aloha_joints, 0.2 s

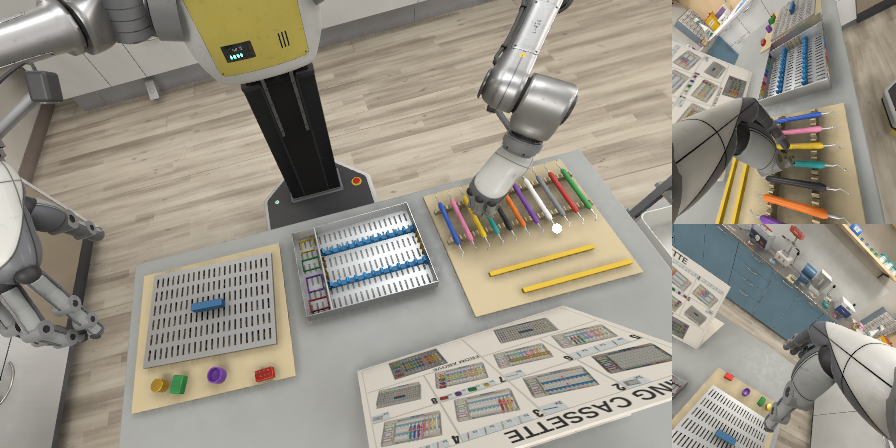R joints 92 64 -59 87 -103 84 -137, 680 -207 395, 0 0 -100, 100 0 0, 104, tips 9 -10 133, 25 112 135, 7 113 135, -11 113 131. L joints 31 82 -43 118 86 -50 -20, 544 384 61, -1 13 -99, -52 85 11, 1, tips 16 -38 135, 17 -63 135, 7 -47 80, -11 -43 71. Torso joints 752. Base. Camera 882 85 721, -50 -2 -87, 21 97 -15
[0.543, 1.434, -0.749, 2.064, 1.507, -0.881, -0.356, 0.01, 0.016, -0.038, 0.135, 0.017, -0.063, 0.135, 0.007, -0.047, 0.080, -0.011, -0.043, 0.071, 1.608, 1.119, -1.024, 1.525, -1.791, 1.471, -2.382, 1.00, 0.009, -0.010, 0.133, 0.025, 0.112, 0.135, 0.007, 0.113, 0.135, -0.011, 0.113, 0.131, 0.752, 0.000, 0.000, 0.000]

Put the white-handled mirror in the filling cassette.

[0.576, 1.436, -0.732, 1.921, 1.730, -0.991, -0.704, 0.01, 0.016, -0.038, 0.135, 0.017, -0.063, 0.135, 0.007, -0.047, 0.080, -0.011, -0.043, 0.071, 1.608, 1.118, -1.025, 1.524, -1.791, 1.472, -2.383, 1.00, 0.009, -0.010, 0.133, 0.025, 0.112, 0.135, 0.007, 0.113, 0.135, -0.011, 0.113, 0.131, 0.752, 0.000, 0.000, 0.000]
